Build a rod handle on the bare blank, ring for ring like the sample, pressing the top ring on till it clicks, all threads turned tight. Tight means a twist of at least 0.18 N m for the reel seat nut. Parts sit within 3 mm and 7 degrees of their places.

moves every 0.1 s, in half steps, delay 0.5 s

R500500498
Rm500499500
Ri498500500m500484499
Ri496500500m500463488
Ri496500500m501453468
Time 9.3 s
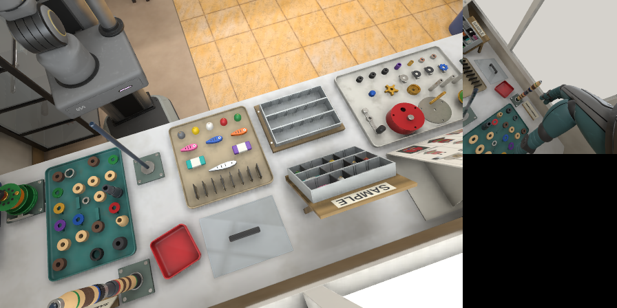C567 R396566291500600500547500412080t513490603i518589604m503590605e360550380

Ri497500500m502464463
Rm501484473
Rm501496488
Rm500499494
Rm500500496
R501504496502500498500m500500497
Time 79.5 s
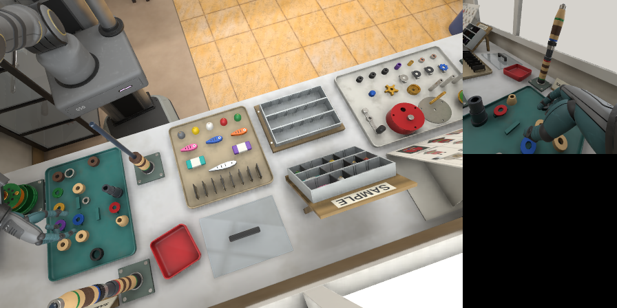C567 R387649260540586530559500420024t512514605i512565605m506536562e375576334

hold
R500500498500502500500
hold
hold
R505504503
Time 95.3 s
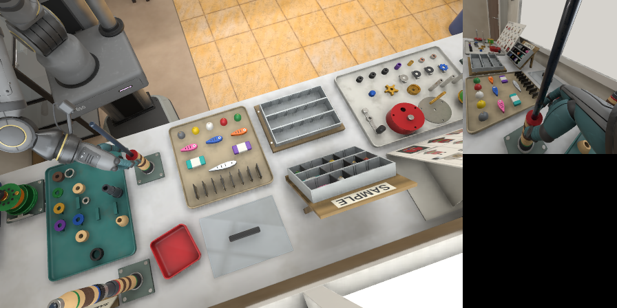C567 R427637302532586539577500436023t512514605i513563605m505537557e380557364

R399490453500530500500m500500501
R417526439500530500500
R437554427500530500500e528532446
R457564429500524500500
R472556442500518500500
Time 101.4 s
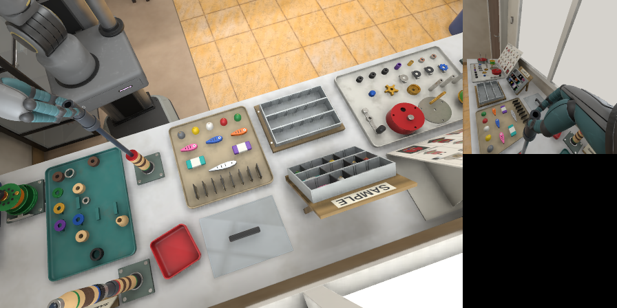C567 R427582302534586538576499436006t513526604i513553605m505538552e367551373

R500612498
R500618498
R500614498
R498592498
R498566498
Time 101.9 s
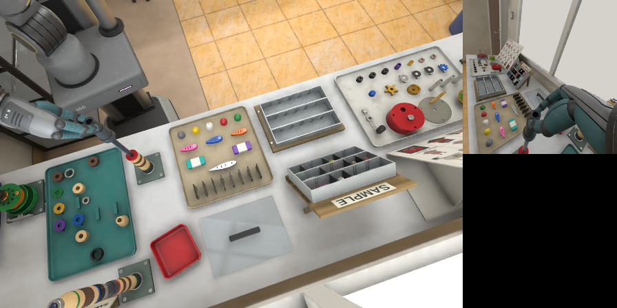C567 R427597302534586538577499436006t513526604i513553605m505538552e367551373

R500538500
R500520498t501512496i502488496
Rt500504499i500496499
Rt500499500i500501500
Rt500499500
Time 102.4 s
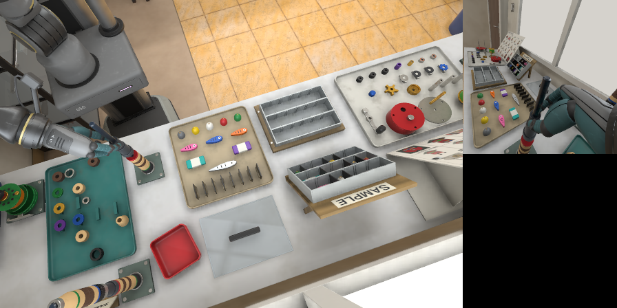C567 R427618302534586538577499436006t513526604i513552605m505538552e372552370

R500498500t500498500i500502500
Rt500498500i500502500
R500498500t500495500i500505500m500500502
Rt500496500i500504500m500499505
Rm500498506
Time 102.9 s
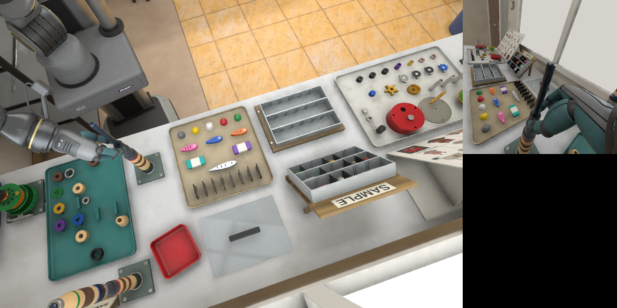C567 R427622302534586538577499436008t513525605i513554605m505538552e373553369

R497500496t500498500i500502500m500499506
R487496486t500495500i500505500m500500505
R475496476500502498500
R451504469500506500500
R431518469500512500500m500500501e504504487
R406540478500520500500
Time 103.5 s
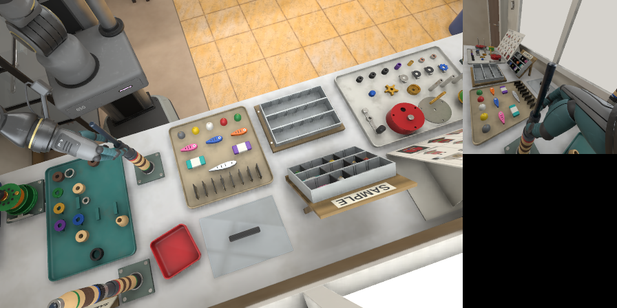C567 R427622302534586538577499436015t512520605i513559605m505536558e373553369

R389558487500526500500
R377572496500530502500
R371578499500532502500
R370580501500532502500
R370580501500534502500
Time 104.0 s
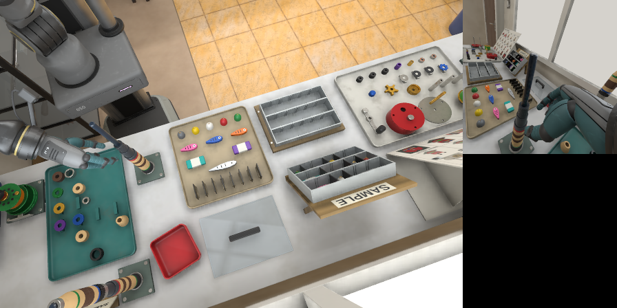C567 R419623298535586537574499433022t512515605i513564605m505536562e374554367

R372580501500534502500
R372580501501534504500
R374578501501532504500e510530435
R378574500501530504500
R400562501500526502500
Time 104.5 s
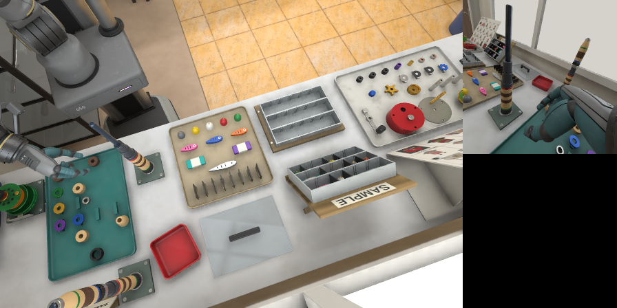C567 R396637296542586529559499420022t512515605i513564605m505536562e371553366

R425546501500520502500
R455528501
hold
R494504499500502500500
hold
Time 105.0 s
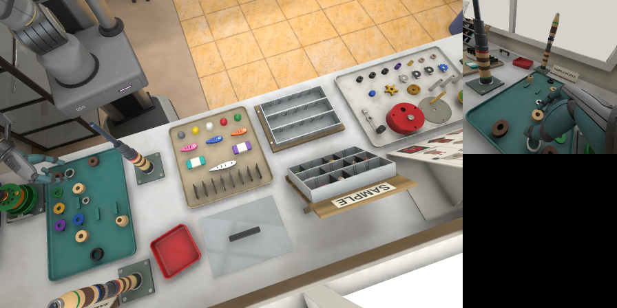C567 R372652296546586520541500409022t512515605i513564605m505536562e371558356

R500500498
hold
R500502500
R506506501
R513510504
R522520506
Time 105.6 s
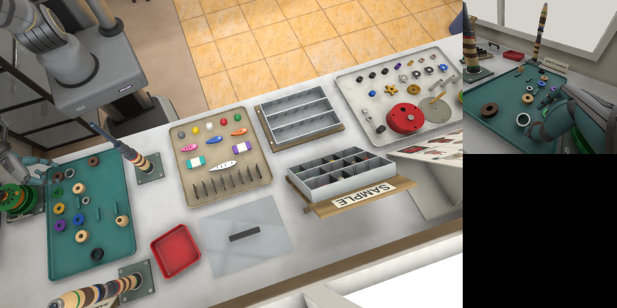C567 R365656296547587517534500406022t512515605i513564605m505536562e371561349

R526526507
R522530506
R515528505t500503500i500497500
R507520503t500506500i500495500
R502512502
R500506500t500505500i500495500
Rt500504500i500495500
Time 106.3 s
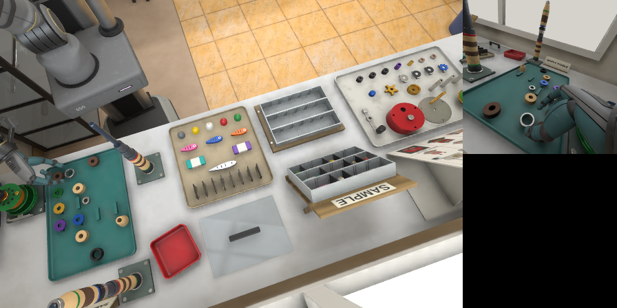C567 R367659297547587517534500406022t512515605i513564605m505536562e371562348

Rt500504500i500497500
R500498498t500503499i500497499
R500484498t501507498i501493498m500500498
R502464500i501492498m500500497
R515434501500496500500t500509498i501492498
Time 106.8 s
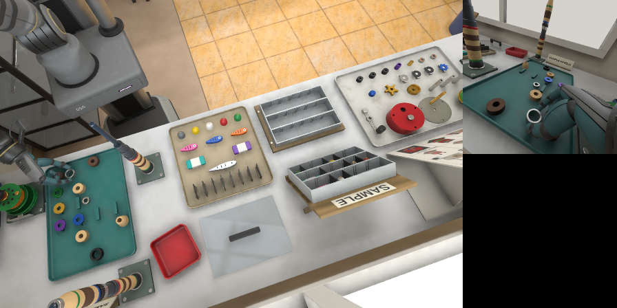C567 R369663298547587517534500406014t513520605i513559605m506536562e372563346

R531412502500490500500i501492498m500500497
R553392502500482500500m500500497
R570382502500478500500t501509498i501491498
R582376504500474500500t501510498i501490498m500500497
R586374503500472500500t501511497
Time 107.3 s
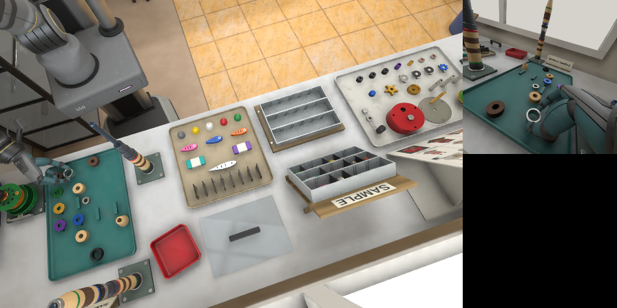C567 R369660298547587517534500406012t513522604i513557605m506536560e372562348

R587374505502472500500m500500497
R586374503502472500500i502489497
R587374505502472498500m500501498
R589372505500472498500
R589372505500472498500
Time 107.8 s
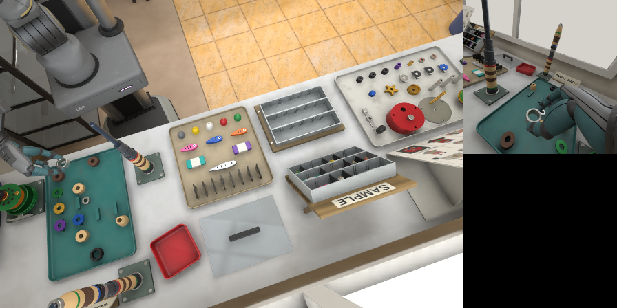C567 R380639298544587522546500411011t512522604i512557605m506536556e366553366

R589374505500472500500
R589380505500468500500
R591388504500468500500
R599412507502474498500
R605438508
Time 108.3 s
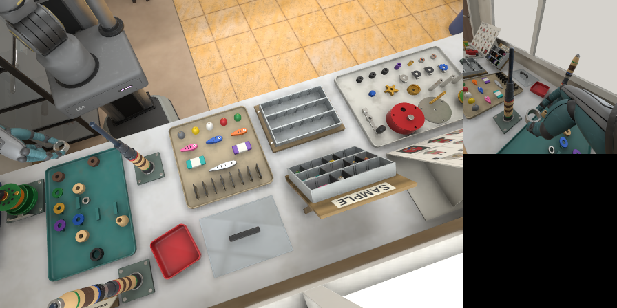C567 R397615300539587531562500421012t512523604i513557605m506537553e357550377

R595468508
R576488505
R547498503
R525502501
hold
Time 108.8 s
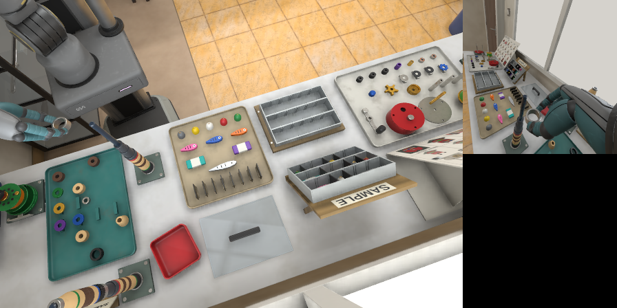C567 R414593301532587538575500434012t512523604i513557605m506537553e362550375

hold
hold
hold
R497510496
R495524495
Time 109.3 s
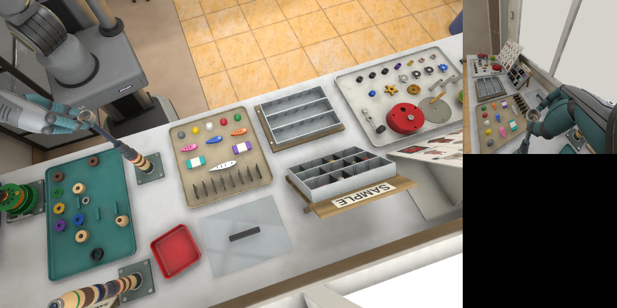C567 R426591302532586539577500436012t512523604i513557605m506537553e366551373

R495550495
R497576496
R500602498
R500616498e526506489
R498606498
R498584498
R498558498
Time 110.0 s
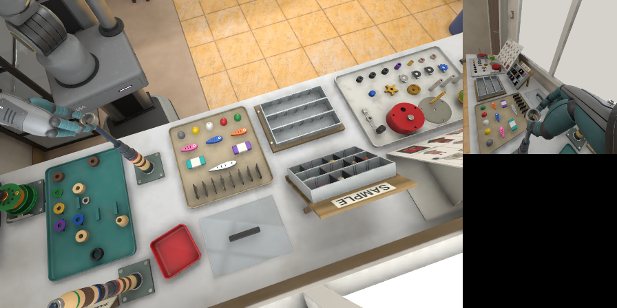C567 R426594302532586539577500436012t512523604i513557605m506537553e367551373

R498542498
R500536500
R500536498
R500538500
R500538498
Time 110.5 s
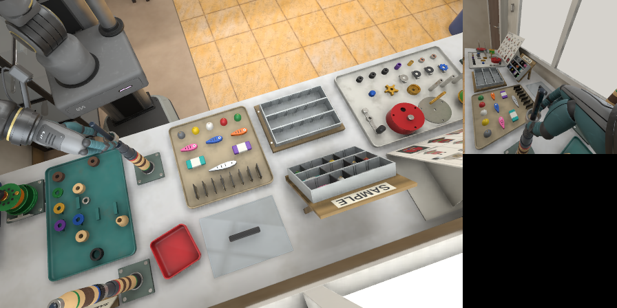C567 R426613302533586539577500436012t512523604i513557605m506537553e371552371

R500528498
R500518498t501508498i501492498
Rt500503500i500497500
Rt500499500i500501500
Rt500499500i500501500
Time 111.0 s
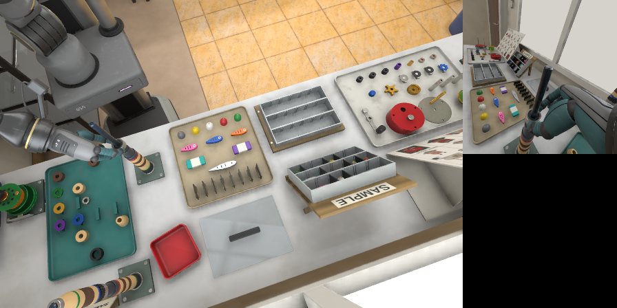C567 R426621302533586539577500436012t512523604i513557605m506537553e373553369

R500500500t500498500i500502500
Rt500498500i500502500
Rt500495500i500504500m500500501
Rm500499505
Rm500499507
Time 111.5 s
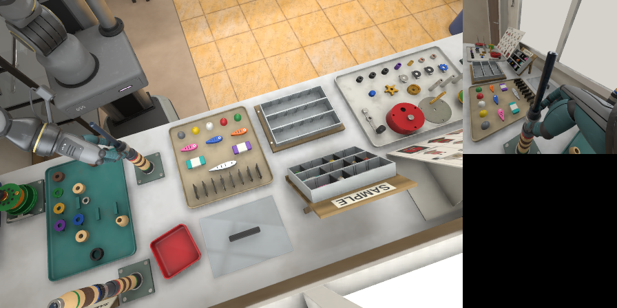C567 R426625301533586539577500436013t513522605i513558605m506537553e375554368

R497498496m500499506
R489496488t500497500i500503500m500500505
R479496476498502500500
R470498461498504500500
R464506450500508500500
R462516442500520500500
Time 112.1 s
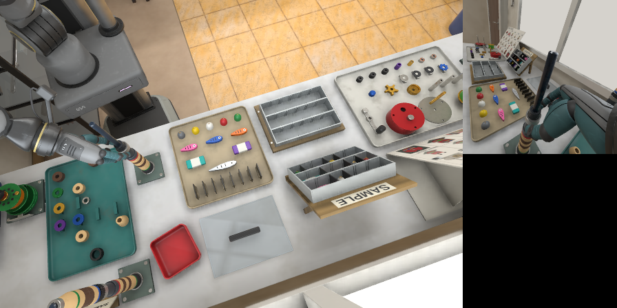C567 R426625302533586539577500436020t512516604i513562605m506536558e375554368

R462526440500532500500
R463536436500542500500
R460544432500548502500e518514480
R459548429500548500500e522518477
R459548427500550500500
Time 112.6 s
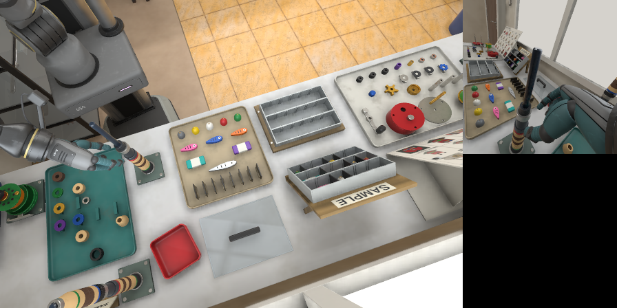C567 R423625297533587538575500434024t512514604i513565605m506536562e376555365

R459548427500550500500
R459548427500550500500
R461550428498550502500
R461550428498548500500
R461550428498550500500
